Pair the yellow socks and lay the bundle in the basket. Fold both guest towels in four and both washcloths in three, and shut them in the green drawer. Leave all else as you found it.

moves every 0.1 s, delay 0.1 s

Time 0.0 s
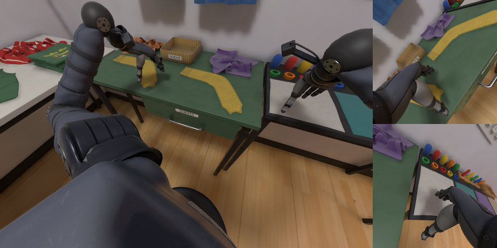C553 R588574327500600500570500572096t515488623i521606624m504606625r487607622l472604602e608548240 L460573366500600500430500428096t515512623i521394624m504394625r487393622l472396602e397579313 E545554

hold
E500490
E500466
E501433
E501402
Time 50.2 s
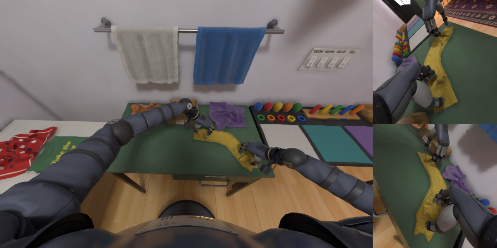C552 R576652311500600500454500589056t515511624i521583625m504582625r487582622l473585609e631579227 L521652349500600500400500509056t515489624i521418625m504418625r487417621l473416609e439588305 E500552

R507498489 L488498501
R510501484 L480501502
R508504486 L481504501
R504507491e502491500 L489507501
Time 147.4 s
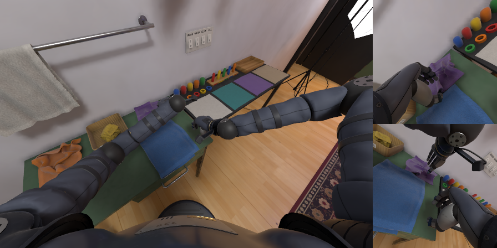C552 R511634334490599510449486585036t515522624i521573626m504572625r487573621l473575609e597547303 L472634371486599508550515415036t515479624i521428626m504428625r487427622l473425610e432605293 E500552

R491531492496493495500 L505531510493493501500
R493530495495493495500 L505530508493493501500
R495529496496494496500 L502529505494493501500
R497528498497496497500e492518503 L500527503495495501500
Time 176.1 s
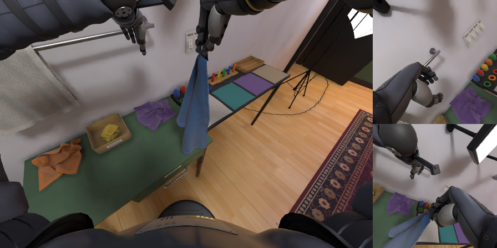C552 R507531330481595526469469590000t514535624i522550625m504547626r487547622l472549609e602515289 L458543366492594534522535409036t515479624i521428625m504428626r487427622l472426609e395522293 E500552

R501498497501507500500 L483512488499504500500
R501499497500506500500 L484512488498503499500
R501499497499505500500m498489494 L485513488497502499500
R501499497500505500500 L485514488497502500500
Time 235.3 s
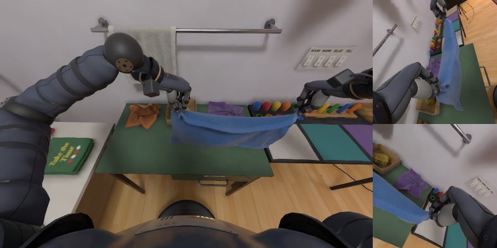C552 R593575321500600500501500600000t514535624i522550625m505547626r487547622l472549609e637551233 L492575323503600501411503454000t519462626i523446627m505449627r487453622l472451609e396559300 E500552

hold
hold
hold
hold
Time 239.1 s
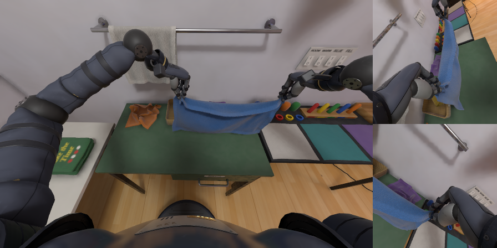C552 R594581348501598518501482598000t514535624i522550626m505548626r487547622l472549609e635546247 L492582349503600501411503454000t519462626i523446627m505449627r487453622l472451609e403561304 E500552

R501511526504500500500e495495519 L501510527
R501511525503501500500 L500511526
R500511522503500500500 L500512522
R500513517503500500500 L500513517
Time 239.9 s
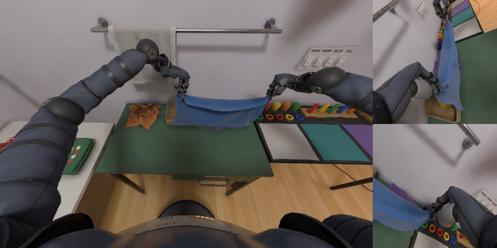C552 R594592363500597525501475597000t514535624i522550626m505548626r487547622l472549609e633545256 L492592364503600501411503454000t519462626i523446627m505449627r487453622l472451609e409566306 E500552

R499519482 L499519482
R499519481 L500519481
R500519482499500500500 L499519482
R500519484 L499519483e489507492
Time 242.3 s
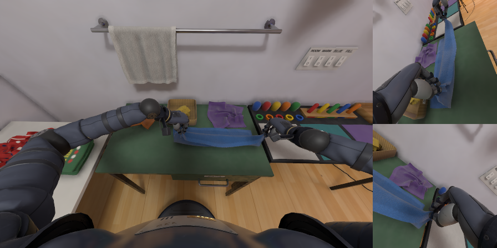C552 R594626330501598522501478598000t514535624i522550626m505548626r487547622l472549609e636553235 L491626332503600502411504454000t519462626i523446627m505449627r487453622l472451609e395584291 E500552

R499516482 L500517482
R499516481498500500500 L500516482
R499516481 L499515481
R500516481499500500500 L499515480
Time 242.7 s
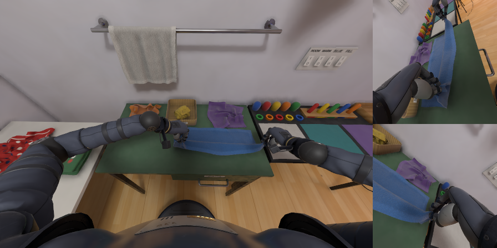C552 R594634321501598519501481598000t514535624i522550626m505548626r487547622l472549609e636553231 L491634323503600502411503454000t519462626i523446627m505449627r487453622l472451609e392589285 E500552

R500515481498500500500 L500515480
R500515481 L500515481
R499515481498500500500 L499515481
R499516481 L499516481
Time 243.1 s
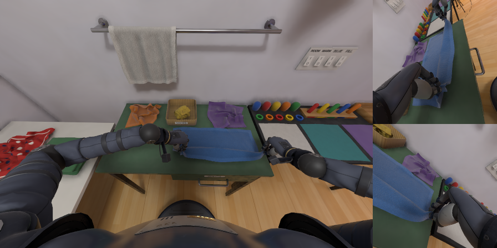C552 R594640314501598517502483598000t514535624i522550626m505548626r487547622l472549609e636553229 L491640315503600501411503454000t519462626i523446627m505449627r487453622l472451609e391593282 E500552

R500515482499500500500 L500516482e497506491
R500515483498500500500 L500515483
R500514485 L500514484
R500514487498500500500e501499505 L500513486
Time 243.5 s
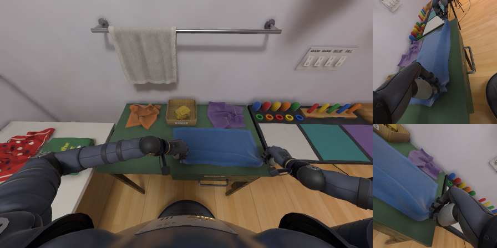C552 R594647305501599515502485599000t514535624i522550626m505548626r487547622l472549609e636553228 L491648307503600502411503454000t519462626i523446627m505449627r487453622l472451609e390596277 E500552

R499513488498500500500e501500507 L499512488
R499511490498500500500e501501505 L499512489
R500510491498500500500e500502503 L500511490
R500509492498500500500e500502503 L500508492
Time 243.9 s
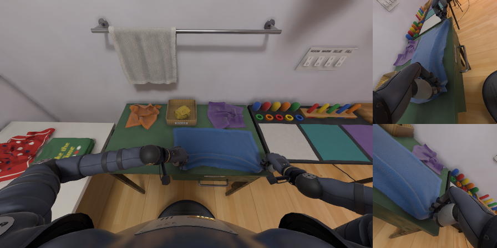C552 R593653300501599512502488599000t514535624i522550626m505548626r487547622l472549609e637553230 L491653302503600501411503454000t519462626i523446627m505449627r487453622l472451609e389600273 E500552

R500508494498500500500e501502504 L500507494
R500506495498500500500e500501503 L500506495
R500504496e500501502 L500505496
R500503498e500501502 L500503498
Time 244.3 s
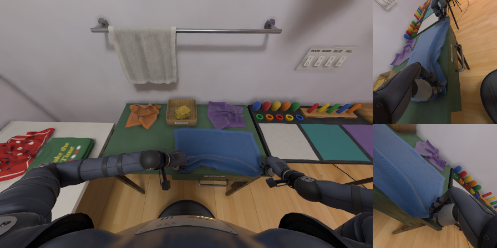C552 R593657297500600509502491600000t514535624i522550626m505548626r487547622l472549609e636554232 L491657299503600501411503454000t519462626i523446627m505449627r487453622l472451609e389601271 E500552

R500502498e500501501 L500502499
R500501499e500500500
Re500500501
hold
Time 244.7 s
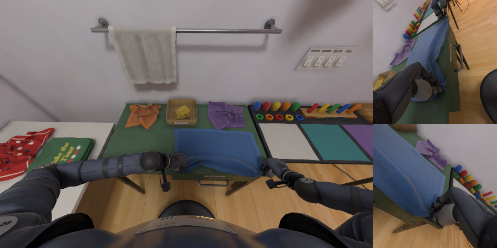C552 R593657296500600509502491600000t514535624i522550626m505548626r487547622l472549609e637554232 L491658298503600502411503454000t519462626i523446627m505449627r487453622l472451609e390602270 E500552

hold
R500496500 L499496500
R501492501 L498491501
R502486501 L496486501
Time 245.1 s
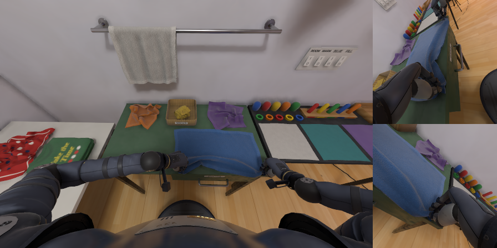C552 R593657296500600509502491600000t514535624i522550626m505548626r487547622l472549609e637554232 L491657298503600501411503454000t519462626i523446627m505449627r487453622l472451609e389602270 E500552

R503481501 L495482502
R503480501e499489486 L495481501e497494502
R503483501e499490489 L495483501e494491504
R502488501 L495487501
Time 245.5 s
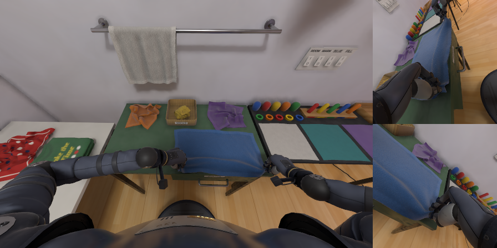C552 R595649297501600509502491600000t514535624i522550626m505548626r487547622l472549609e636550226 L489650299503600502411503454000t519462626i523446627m505449627r487453622l472451609e387599271 E500552

R502492501 L496492500
R501498497 L497498497
R500502493 L496503494
R500508489 L496508489
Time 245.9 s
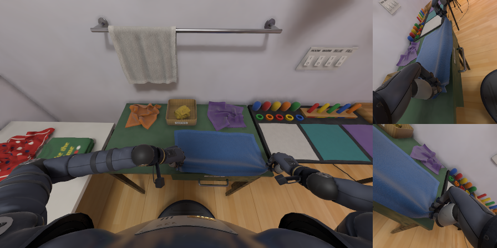C552 R595646297500600509502491600000t514535624i522550626m505548626r487547622l472549609e636548222 L487646298503600502411503454000t519462626i523446627m505449627r487453622l472451609e385596272 E500552

R500512486 L497512486
R500514491 L499514490
R500514497 L500514497
R500514502499500500500 L500514502
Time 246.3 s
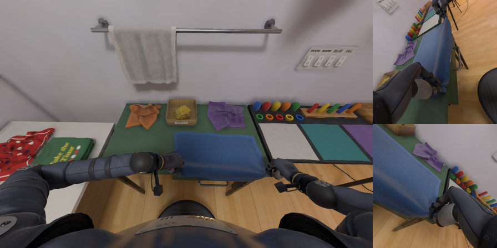C552 R595650292500600509502491600000t514535624i522550626m505548626r487547622l472549609e636548223 L486651294503600501411503454000t519462626i523446627m505449627r487453622l472451609e384598268 E500552

R500514504 L500514504
R501510503 L500510504
R500506502 L499506503
R500503501
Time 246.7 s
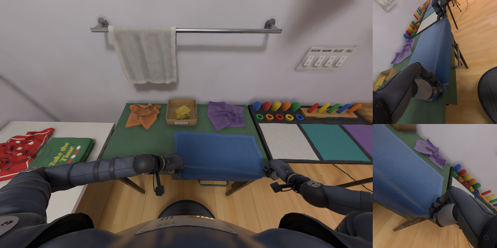C552 R595656293500600508502492600000t514535624i522550626m505548626r487547622l472549609e636551228 L486656295503600501411503454000t519462626i523446627m505449627r487453622l472451609e385599267 E500552

L500501500
hold
hold
hold
hold
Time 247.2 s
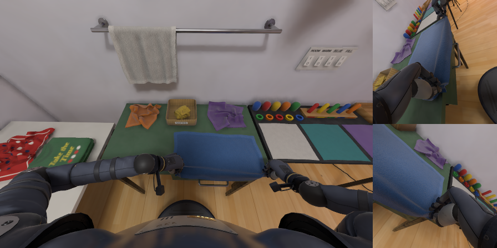C552 R595657294500600509502491600000t514535624i522550626m505547626r487547622l472549609e637552229 L486657295503600502411503454000t519462626i523446627m505449627r487453622l472451609e385599267 E500552

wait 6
Rt504533485i497480490m500491494r500501500 L500499500t501462481i496522490m500512493r500499500
R500500499t503519493i498493497m499502498r499509501l499507501 L499499500t499478490i498509496m499501497r499492501l498492502
Rt501496499i500513500m499515500r498524502l498520501 L499499500t497504498i499490499m498485499r499482501l498480502
R500499499t501482501i500522500m500525501r499523500l500526500 Lt496520499i499481499m498480500r500474500l500478501
Rt501479501i500524499m501521500r501515499 L500498499t497523499i499481499m499484499r500480500l502480499
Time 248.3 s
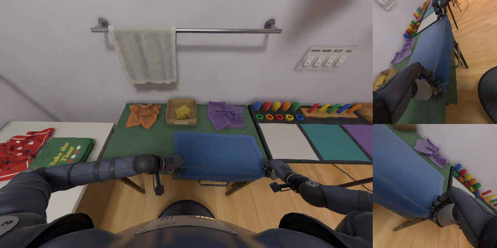C552 R595657293500600508502492600006t515536623i521556626m504557625r486563623l470562611e637552229 L486657295503600502411503454006t517462624i522442626m504440626r487441623l470437611e385599267 E500552

Rt500485501i500516499m500514499r502508498l502510499 Lt498518500i499485499m500488499r501489499l502489498
R500499500t500495500i500506500r501505499l501504499 L499499499t500506500i499494500r501495499
R500498499m500502500 L499499499m500497500
Rt500501500i500499500 Lt500499500r500499500
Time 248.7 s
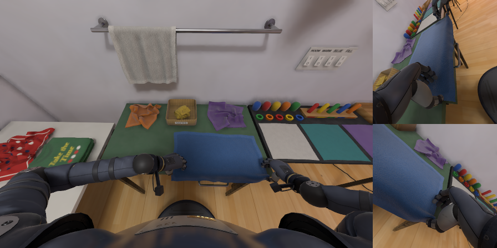C552 R595656293500600508502492600043t515517624i521576625m504575625r487575621l472577609e636552228 L485656295503600502411503454044t515483624i521424625m504425625r488425622l472423609e384599267 E500552

R500499499 L500499499t500499500i500501500
R500499500 L499498500
R500499500 L499498500
hold
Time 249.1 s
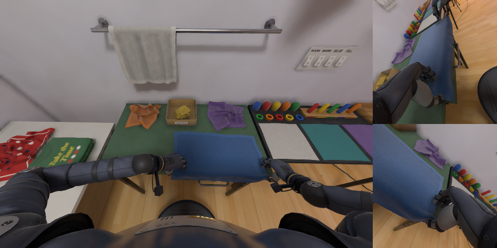C552 R595656293500600508502492600042t515518624i521575625m504575625r487576621l472578609e636551228 L485655295503600502411503454043t515482624i521425626m504425625r487424622l472422609e384599267 E500552

hold
hold
R500496500500499500500 L500498500
R500492500500498500500 L500494500500501500500
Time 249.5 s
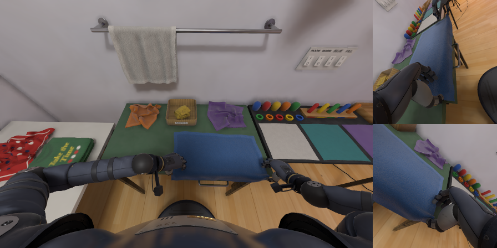C552 R595655293500600508501492600042t515518624i521575625m504575625r487576621l472578609e636551228 L485655294503600501411503454042t515482624i521425626m504425625r487424622l472422609e384598267 E500552

R500487500499496500500 L499488500
R500481500499494500500 L499483499500502500500
R500476501498492500500 L499478499500503500500
R500474502498490500500 L499476500500503500500
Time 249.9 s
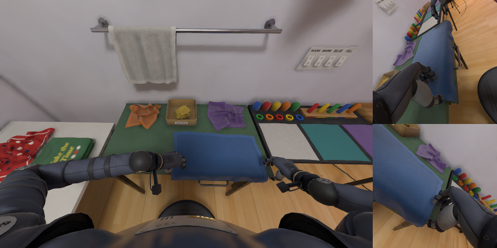C552 R595647293500600506492494599042t515518624i521575625m504575625r487576621l472578609e636546220 L485648294503600502410504457042t515482624i521425626m504425625r487424622l472422609e383595269 E500552

R500477503499488500500 L498479500500503500500
R500481504499486500500 L498482500500504500500
R501483506499485500500 L498484501500504500500
R502484508500486500500 L498486500500504500500
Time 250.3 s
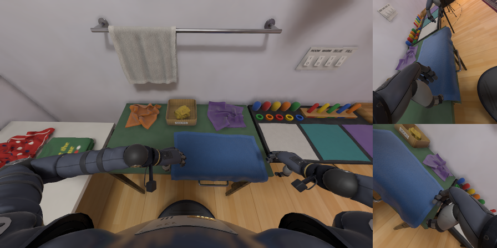C552 R596639294499600505475495597042t515518624i521575625m504575625r487576621l472578609e635539218 L484640294503600502408504462042t515482624i521425626m504425625r487424622l472422609e381592271 E500552

R503486510500487500500 L498488499500504500500
R504488510500489500500 L498490499500503500500
R503490511500490500500 L498491500499503500500
R503490513500489500500 L498491500499503500500
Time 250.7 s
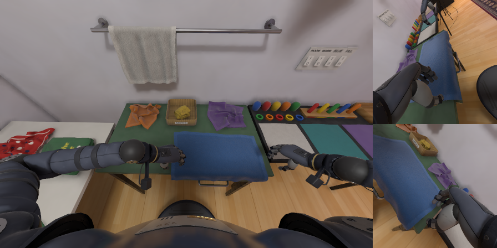C552 R597633298498600504457495590042t515518624i521575625m504575625r487576621l472578609e633529226 L483635294503600501406503467042t515482624i521425626m504425625r487424622l472422609e380588272 E500552

R503491514500489500500 L498491499500503500500
R504490517500488500500e487475538 L497491499500503500500e496489503
R505489520500486500500e484476543 L496490499500504500500
R505491524500485500500e483481542 L496490499500504500500
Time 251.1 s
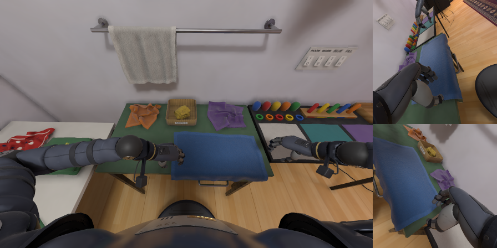C552 R599628305498600504441495581042t515518624i521575625m504575625r487576621l472578609e629517241 L482631294503600501404503471042t515482624i521425626m504425625r487424622l472422609e379584274 E500552

R506492526500486500500 L496492498500504500500
R507492527500486500500 L496493498500504500500
R508493528500485500500 L495493498500504500500
R509495530500486500500 L495495497500504500500
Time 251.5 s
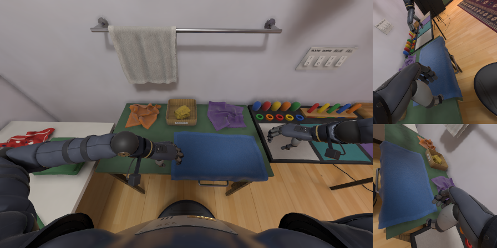C552 R601624317497600503424496565042t515518624i521575625m504575625r487576621l472578609e621511259 L481627293503600501403503477042t515482624i521425626m504425625r487424622l472422609e377580274 E500552

R509496531500487500500 L495496497500503500500
R508497529500488500500 L496497498500503500500
R507498524500490500500 L496499499500503500500
R505499517500493499500 L497500499499502500500
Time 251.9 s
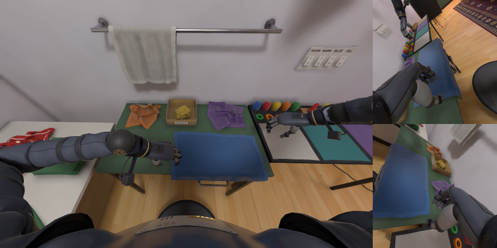C552 R605623331496600502412496548042t515518624i521575625m504575625r487576621l472578609e615515275 L478625292503600501402503483042t515482624i521425626m504425625r487424622l472422609e375578272 E500552

R503500511500496499500 L498500499
R501500506500498500500 L499500499500501500500
hold
hold
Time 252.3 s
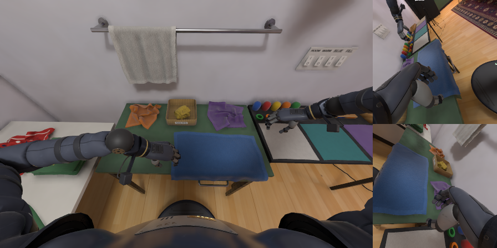C552 R606623335497600501410497544042t515518624i521575625m504575625r487576621l472578609e614517278 L478625292503600500401503484042t515482624i521425626m504425625r487424622l472422609e374577272 E500552

hold
R501500499501500500500
R502499501502501500500
R505497503504503501500
R508496505506505501500e507500491
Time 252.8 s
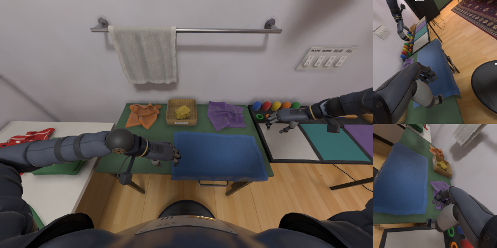C552 R606623335497600503410496544042t515518624i521575625m504575625r487576621l472578609e615517277 L478625292503600500401503484042t515482624i521425626m504425625r487424622l472422609e375577272 E500552

R511494506508508501500e509500487
R514493507510510502500e513502481
R517493508512512502500e516505476
R520493508513514502500e518508472
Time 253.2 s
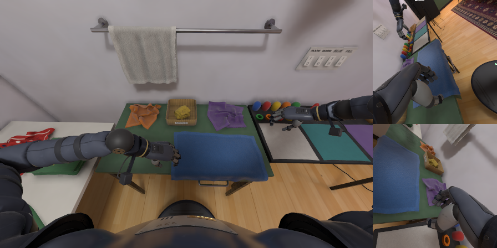C552 R611620338495599515416488553042t515518624i521575625m504575625r487576621l472578609e619518271 L478626292503600500401503484042t515482624i521425626m504425625r487424622l472422609e375577272 E500552

R521494507513516503500e520512469
R522496506513517503500e520516467
R521500504512518504500e519521466
R518503502510520505500e518527465
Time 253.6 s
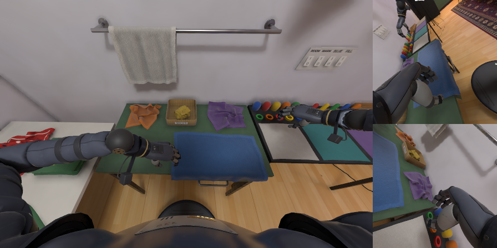C552 R620618342498594535432473568042t515518624i521575625m504575625r487576621l472578609e627523258 L478626292503600500401503484042t515482624i521425626m504425625r487424622l472422609e374577272 E500552

R512508501508520506500e517534465
R504513501506518508500e514539469
R494518501503516510500
R482522503500514512500
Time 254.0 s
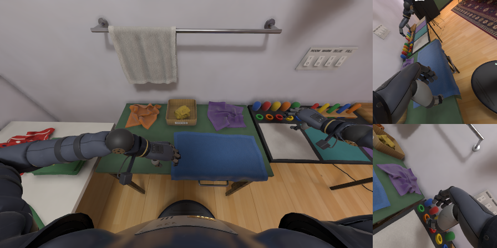C552 R626621344501588547457458580042t515518624i521575625m504575625r487576621l472578609e635537243 L478625292503600500401503484042t515482624i521425626m504425625r487424622l472422609e374577272 E500552

R468524505497510513500
R453523508495505514500
R440518511494499514500e492558501
R430513512493493512500e488551513
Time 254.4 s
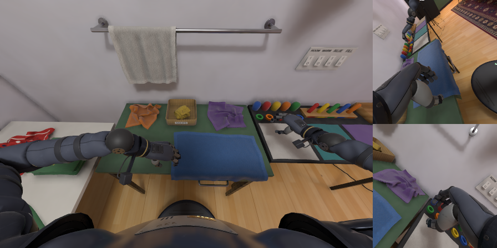C552 R611631345490589543479455587042t515518624i521575625m504575625r487576621l472578609e636561235 L478625292503600500401503484042t515482624i521425626m504425625r487424622l472422609e374577272 E500552

R427508512492486509500e485546520
R432504509492481503500e484538525
R440500506493477498500
R450498504494475494500
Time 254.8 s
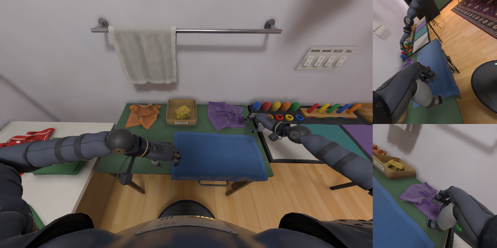C552 R580636350471592528468463587042t515518624i521575625m504575625r487576621l472578609e630582243 L478626292503600500401503484042t515482624i521425626m504425625r487424622l472422609e375577272 E500552

R458496501496474491500
R466494499497474490500
R472492498497474490500
R475490496498474490500e487499531
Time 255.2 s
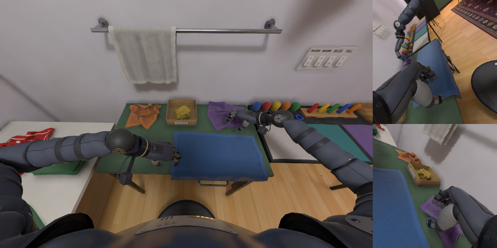C552 R560634350476596511432475569042t515518624i521575625m504575625r487576621l472578609e622590257 L478626292503600500401503484042t515482624i521425626m504425625r487424622l472422609e375577272 E500552

R479488496499475491500e488495529
R483486496500477492500
R486486495500479493500
R488487495500481494500
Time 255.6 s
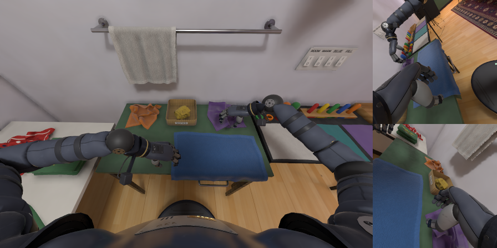C552 R551629348487599502408487538042t515518624i521575625m504575625r487576621l472578609e616589270 L478626292503600500401503484042t515482624i521425626m504425625r487424622l472422609e375577272 E500552

R491487497500483494500
R494489498500486495500
R495491498500489497500
R497494498500493498500
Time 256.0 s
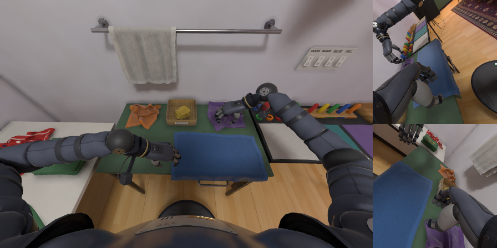C552 R547624346496600500401496513042t515518624i521575625m504575625r487576621l472578609e612587279 L478626292503600500401503484042t515482624i521425626m504425625r487424622l472422609e375577272 E500552

R498497499500496499500
hold
hold
L504500500
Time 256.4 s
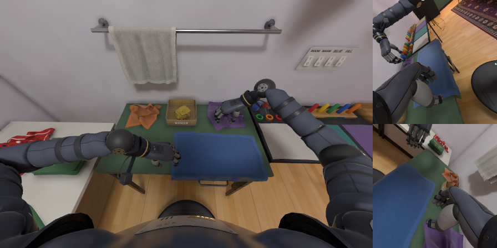C552 R546622346498600500400498505042t515518624i521575625m504575625r487576621l472578609e610586281 L478626292503600500401503484042t515482624i521425626m504425625r487424622l472422609e375577272 E500552

L509500500
R500501500 L516500500500501500500
R500502500500499500500 L523501501500502500500
R499504500 L530503502500502500500
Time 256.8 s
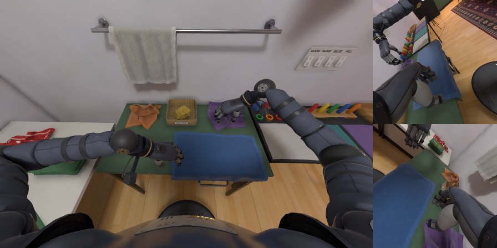C552 R546622346498600500400498505042t515518624i521575625m504575625r487576621l472578609e610586281 L482626292503600500401503485042t515482624i521425626m504425625r487424622l472422609e378580276 E500552

R498506500 L534504502500503500500
R498509500 L536505502500503500500
R498510500500499500500 L536507502501503500500
R498511501 L534509501500503500500
